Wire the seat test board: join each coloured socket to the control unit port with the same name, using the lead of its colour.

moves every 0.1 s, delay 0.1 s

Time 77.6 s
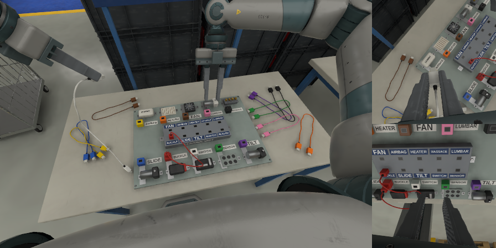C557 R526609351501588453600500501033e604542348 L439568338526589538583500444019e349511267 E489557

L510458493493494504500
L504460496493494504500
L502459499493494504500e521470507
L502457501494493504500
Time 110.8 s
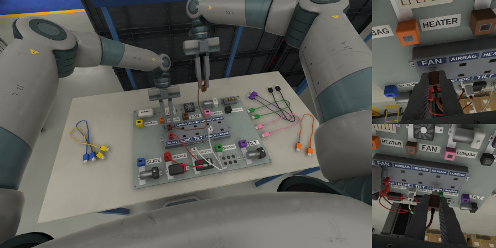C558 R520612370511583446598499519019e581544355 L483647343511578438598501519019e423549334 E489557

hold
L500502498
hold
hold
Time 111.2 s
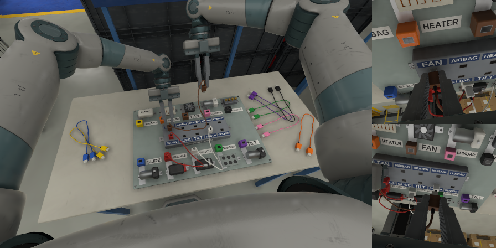C558 R520612370511583446598499519019e581544355 L483647343511578438598501519019e423550334 E489557

hold
L500504498
L500507498
L500511498
L500512498
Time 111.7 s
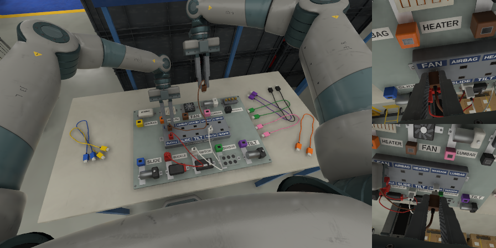C558 R520612370511583446598499519019e581544356 L483648343511577438598501519019e424550334 E489557

L500512498
L500509498
L500501498
L500496498502500500500
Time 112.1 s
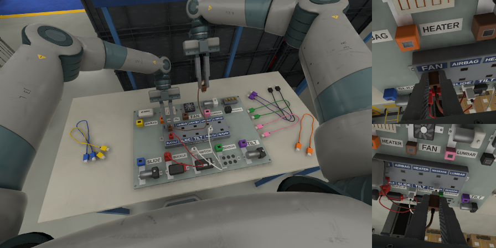C557 R520612370511584446598499519019e580545356 L483650344511577437598501518019e424552334 E489557

L500495498
hold
hold
hold
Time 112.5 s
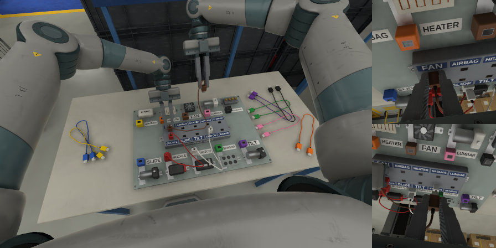C558 R520612369511583446598499519019e581544355 L483649343511578439598501518019e423550333 E489557

L500495498499500499514
hold
hold
hold
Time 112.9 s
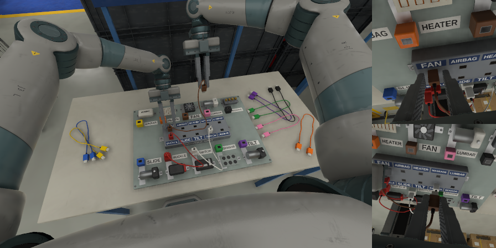C558 R520612369511584446598499519019e581544355 L483648343511578439598500518033e423550334 E489557

hold
L498492502
L497481506
L495467510503503501503
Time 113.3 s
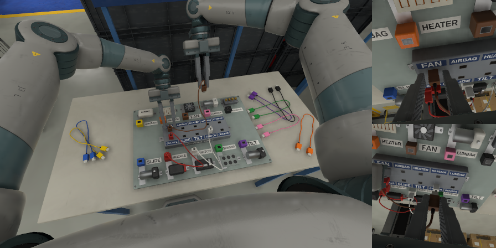C558 R520612370511583446598499519019e581544355 L483648343512578438598500518033e423550334 E489557

L492458512506507501500
L486455511510513501500
L480457507513517501500e494452494
L474461501515520501500
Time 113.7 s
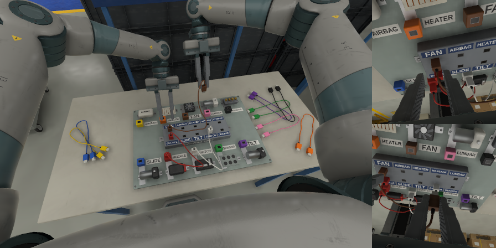C558 R520612369511583446598499519019e581544355 L480635347506582443599500510036e422541333 E489557

L470464497516521500500
L472464495516521499500
L478462495516521498503
L491461496516521497500
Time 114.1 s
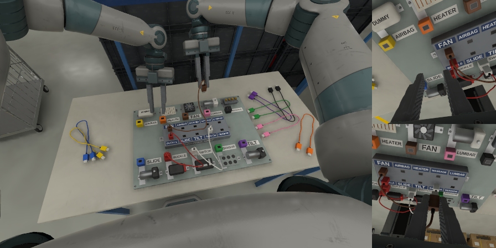C558 R520612370511583446598499519019e581544355 L471624347495591458599500488036e417524329 E489557

L506461499516521496500
L506465497515521496500
L496471492515521495500
L480480487515521494500e465473475
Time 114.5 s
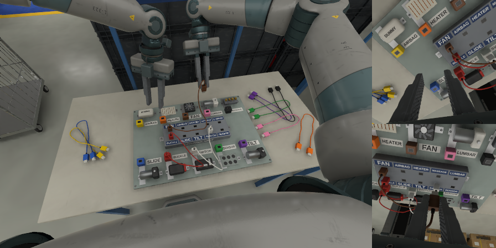C558 R520612370511583446598499519019e580544355 L471612347491597476594500465039e413510324 E489557

L467487484514521492503e451480470
L460494482514521491500
L458498482513521491500
L458500482513521490500
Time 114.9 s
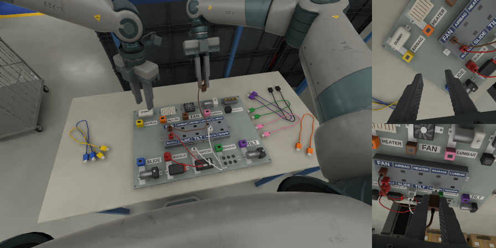C558 R520612370511583446598499519019e581544356 L462608343496600494583500445042e399502315 E489557

L458501482512521490500
L458502482511521489500
L458503482511521488500e429525447
L458505482510521487500
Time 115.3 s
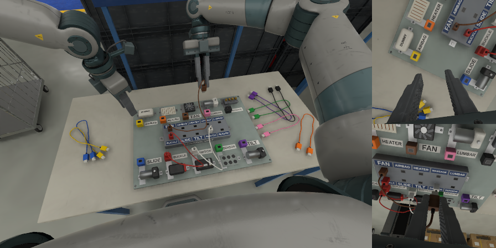C558 R520612370511583446598499519019e581544356 L449609338507599507568500427042e377504301 E489557

L458506482510521487503
L459509483509521486500e436549433
L459510484508521486500e443552431
L460513484507521486500
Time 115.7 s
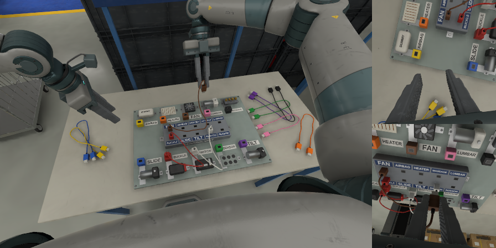C558 R520612370511583446598499519019e581544356 L436611333525596514550500413045e355515282 E489557

L461515484507521485500
L463520484506521485500
L465524486505521485500
R495504498 L469528487504521485500
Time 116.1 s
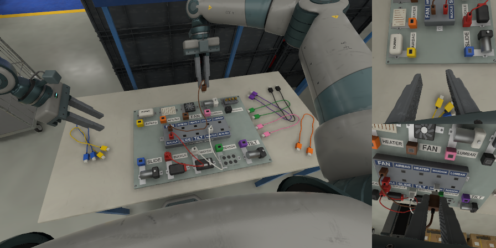C557 R520612370511584446598499519019e581544356 L423617328543589512529499404045e341532260 E489557

R487512497 L473532489504521484500
R475525494 L478536491503521484500
R464536492 L481539492502521484500
R458546491 L485541493501522484500e505526522
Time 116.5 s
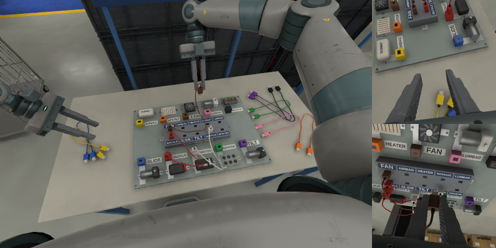C557 R515616369511583446598499519019e578546357 L414627325560580503506499400045e337543251 E489557

R458553491 L487542494500522484500
R467555493 L490540495499520485500
R479555494 L492537496498518486500
R490548496 L494531496499514489500
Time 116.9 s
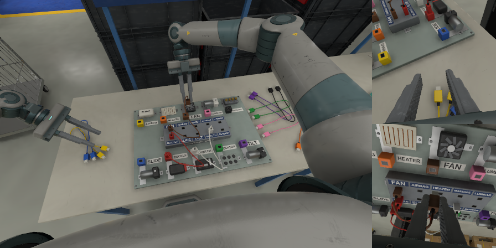C558 R503633367512583446598498519019e566556358 L410641323572568487483499401045e339552258 E489557

R496538497 L495526496499510493500
R499525498 L497518497
hold
hold
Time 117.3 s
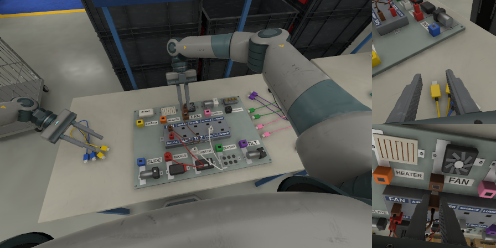C558 R501645366511583446598499519019e562564357 L408649322575562478472500404045e342560266 E489557

R501501499 L500500499500500500500
hold
L501499499
hold
hold
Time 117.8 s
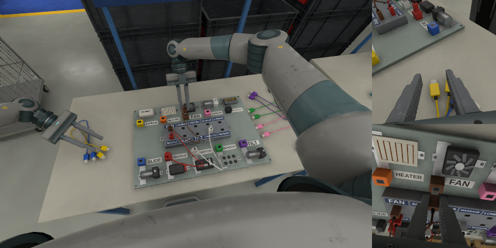C558 R501646366511583446598499519019e561565357 L408649322576562478472500404045e343561267 E489557

R502499499 L502499499
R503499500 L503499499
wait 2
R502499499
hold
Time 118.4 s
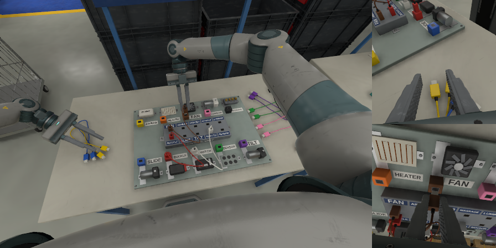C558 R501646366511583446598499519019e562565357 L408649322576562478472500404045e343561267 E489557

hold
R502503498
R502506498
R502510498
R502511499
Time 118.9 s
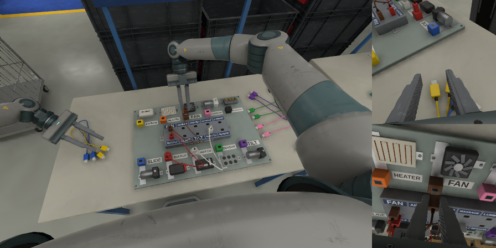C558 R501647366511583446598499519019e562565357 L408649322576562478472500404045e343561267 E489557

R501515499
R501518498
R502518498
R502514498
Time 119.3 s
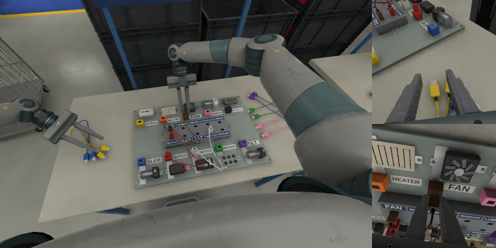C557 R501650367511583445598499519019e561568357 L408649323576562478472500404045e343561267 E489557

R502508498
R502499498
R502498498
hold
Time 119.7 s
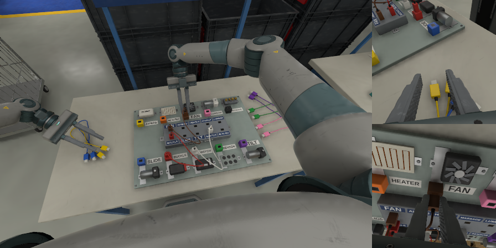C557 R501651367511583445598499519019e560568357 L408650323576562478472500404045e343561268 E489557

hold
hold
hold
hold
